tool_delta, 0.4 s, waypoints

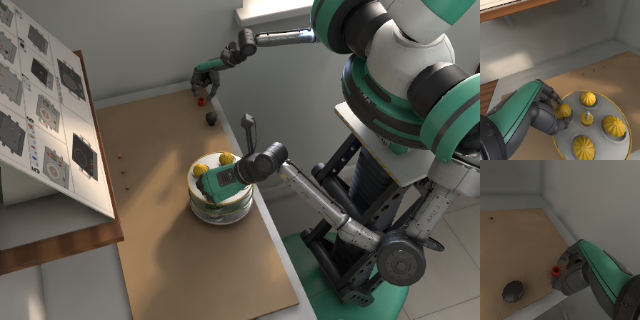R -112 1104 1189, -19 90 -38, -90 0 44, 18, tips 15 24 124, 15 69 125, 6 43 74, -10 40 66, -22 39 60. L -61 1001 755, -14 91 39, 95 0 32, 18, tips 15 -23 124, 15 -69 125, 7 -44 69, -10 -41 61, -22 -40 55. Base. Camera 1152, 0 77 64, 100 0 0

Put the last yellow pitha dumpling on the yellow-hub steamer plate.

R493506521500500500499t500500500i499500500m500500499r500500500l500501498 L494501512500500499486t500497500i500503500m500500500r500500501l500500500 B500499500
